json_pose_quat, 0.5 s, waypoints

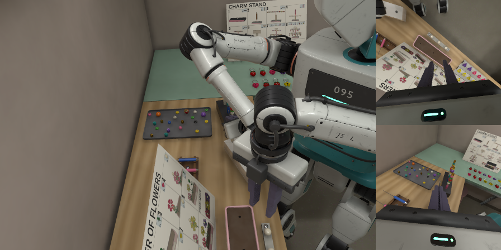R 234 -307 172, -41 -75 -52, -90 44 6, 1. L 520 20 298, 0 0 -100, 0 100 0, 30. Base. Camera 859 210 864, -48 -58 -66, -71 70 -9
{"right": {"position": [0.234, -0.307, 0.172], "rotation": [0.430, 0.474, -0.732, 0.234], "gripper": 0.001}, "left": {"position": [0.520, 0.020, 0.298], "rotation": [0.000, 0.000, 1.000, 0.002], "gripper": 0.030}, "base": [0.000, 0.000, 0.000]}

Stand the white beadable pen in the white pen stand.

{"right": {"position": [0.216, -0.295, 0.173], "rotation": [0.463, 0.417, -0.737, 0.263], "gripper": 0.000}, "left": {"rotation": [0.000, -0.001, 1.000, 0.001]}}
